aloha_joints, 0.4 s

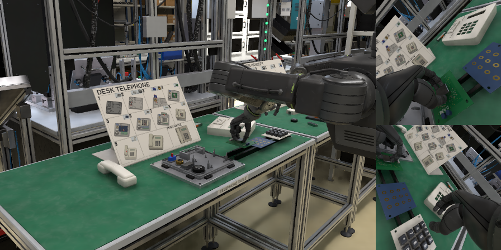R joints 108 70 -119 103 88 -40 9, 541 -320 122, 0 0 -100, 91 42 0, 23, tips 12 21 104, 20 57 106, 5 57 106, -9 34 55, -18 33 50. L joints 93 5 -110 92 53 -72 100, 523 -78 68, 0 0 -100, -100 1 0, 17, tips 12 -25 104, 20 -54 105, 5 -54 105, -8 -34 49, -18 -34 44. Torso joints 760. Base. Camera -203 983 506, 66 -70 -29, -73 -69 0
[1.622, 0.084, -1.925, 1.612, 0.927, -1.251, 1.740, 0.21, 0.012, -0.025, 0.104, 0.020, -0.054, 0.105, 0.005, -0.054, 0.105, -0.008, -0.034, 0.049, -0.018, -0.034, 0.044, 1.884, 1.224, -2.083, 1.792, 1.531, -0.694, 0.152, 0.29, 0.012, 0.021, 0.104, 0.020, 0.057, 0.106, 0.005, 0.057, 0.106, -0.009, 0.034, 0.055, -0.018, 0.033, 0.050, 0.760, 0.000, 0.000, 0.000]

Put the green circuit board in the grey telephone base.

[1.635, 0.090, -1.913, 1.622, 0.940, -1.262, 1.732, 0.03, 0.014, -0.041, 0.099, 0.019, -0.045, 0.102, 0.005, -0.046, 0.101, -0.008, -0.035, 0.047, -0.018, -0.035, 0.043, 1.883, 1.223, -2.083, 1.792, 1.531, -0.694, 0.152, 0.29, 0.013, 0.021, 0.105, 0.020, 0.057, 0.106, 0.005, 0.057, 0.106, -0.009, 0.034, 0.055, -0.017, 0.033, 0.050, 0.760, 0.000, 0.000, 0.000]
